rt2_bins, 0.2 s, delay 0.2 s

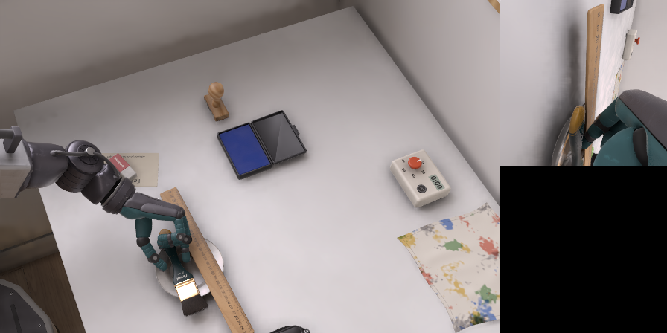R 578 -149 30, -5 -82 -57, 100 0 -8, 11, tips 15 26 122, 15 69 122, 7 35 84, -8 31 77, -18 32 69. Camera 461 -632 1103, 25 48 -84, 91 -41 4

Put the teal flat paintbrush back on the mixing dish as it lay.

0 129 130 144 128 128 128 216 128 127 128 128 130 128 128 128 129 128 128 128 128 128 129
